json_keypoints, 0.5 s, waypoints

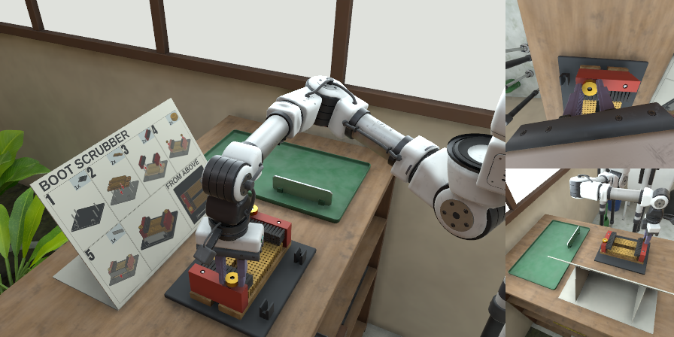R 569 289 105, 0 0 -100, 92 39 0, 25. Base. Camera 203 733 729, 48 -68 -55, -82 -57 -2
{"arm": {"points": [568.6, 288.4, 225.3, 548.2, 280.2, 105.2, 589.8, 297.7, 105.4]}, "base": [0.0, 0.0, 0.000]}

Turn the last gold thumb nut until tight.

{"arm": {"points": [569.0, 287.8, 225.2, 561.2, 295.1, 105.2, 577.1, 282.8, 105.1]}, "base": [-0.2, 0.2, 0.000]}
